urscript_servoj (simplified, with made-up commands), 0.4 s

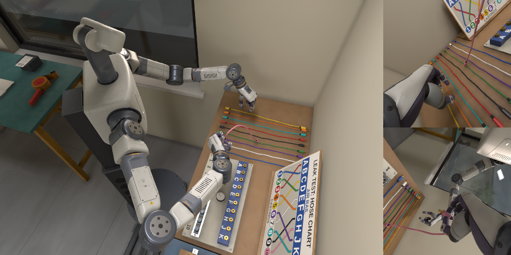R joints 41 85 -63 120 156 -36 -169, 449 -211 263, 76 53 -39, -57 82 -1, 2, tips 19 34 106, 19 57 108, 6 45 62, -10 44 56, -22 42 50. L joints 47 8 -34 65 49 -70 -22, 657 26 120, -7 -6 -100, -64 76 0, 16, tips 15 -25 124, 15 -68 125, 6 -44 74, -10 -40 66, -21 -39 60. Torso joints 852. Base. Camera 216 -780 1203, 9 58 -81, 96 -26 -8
right: servoj([0.7240, 1.4773, -1.1050, 2.0954, 2.7258, -0.6269, -2.9476])
right: rq_move(250)
right: set_thumb([0.019, 0.034, 0.106])
right: set_index([0.019, 0.057, 0.108])
right: set_middle([0.006, 0.045, 0.062])
right: set_ring([-0.010, 0.044, 0.056])
right: set_little([-0.022, 0.042, 0.050])
left: servoj([0.8197, 0.1434, -0.6009, 1.1339, 0.8525, -1.2149, -0.3901])
left: rq_move(212)
left: set_thumb([0.015, -0.025, 0.124])
left: set_index([0.015, -0.068, 0.125])
left: set_middle([0.006, -0.044, 0.074])
left: set_ring([-0.010, -0.040, 0.066])
left: set_little([-0.021, -0.039, 0.060])
set_torso([0.852])
set_base([0.000, 0.000, 0.0000])

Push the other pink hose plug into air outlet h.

right: rq_move(254)
right: set_thumb([0.020, 0.046, 0.100])
right: set_index([0.022, 0.045, 0.101])
right: set_little([-0.021, 0.042, 0.051])
left: servoj([0.7532, 0.0329, -0.6511, 1.1349, 0.6446, -0.9794, -0.2572])
left: set_thumb([0.015, -0.025, 0.125])
left: set_index([0.015, -0.069, 0.125])
left: set_middle([0.006, -0.044, 0.075])
